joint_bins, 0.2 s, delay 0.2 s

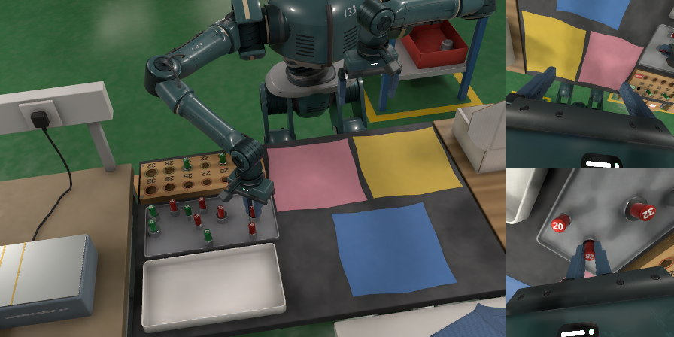R joints 99 50 -115 95 -85 71 -99, 483 -280 42, -1 0 -100, -63 -77 0, 16. L joints 119 17 -91 88 -62 98 -107, 416 23 315, 0 0 -100, 0 -100 0, 110. Torso joints 368. Base. Camera 1358 -334 1097, -70 5 -72, 15 99 -7

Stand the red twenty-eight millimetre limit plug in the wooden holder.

135 129 127 130 132 132 128 27 128 128 128 128 128 128 128 255 128 128 128 128
